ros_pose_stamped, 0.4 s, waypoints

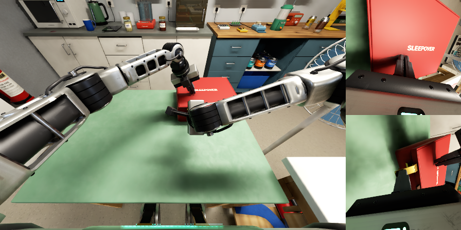R 428 -75 97, 65 0 -76, 76 0 65, 0. L 572 -95 122, 13 -45 -88, -6 -89 45, 3. Base. Head 0 49. Camera 117 0 463, 66 0 -75, 0 -100 0
right_pose: {position: {x: 0.4279, y: -0.0754, z: 0.0968}, orientation: {x: 0.663, y: 0.663, z: 0.246, w: 0.246}}
right_gripper: {position: 0.0000}
left_pose: {position: {x: 0.5722, y: -0.0947, z: 0.1218}, orientation: {x: 0.970, y: -0.016, z: 0.071, w: 0.233}}
left_gripper: {position: 0.0025}
base: {forward: 0.0000, left: 0.0000, turn_left: 0.000}
head: {pan: -0.001, tilt: 0.849}

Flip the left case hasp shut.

right_pose: {position: {x: 0.4380, y: -0.0761, z: 0.0785}, orientation: {x: 0.664, y: 0.668, z: 0.238, w: 0.236}}
right_gripper: {position: 0.0015}
left_pose: {position: {x: 0.5715, y: -0.0952, z: 0.1158}, orientation: {x: 0.969, y: -0.015, z: 0.069, w: 0.235}}
left_gripper: {position: 0.0065}
base: {forward: 0.0003, left: 0.0000, turn_left: 0.000}
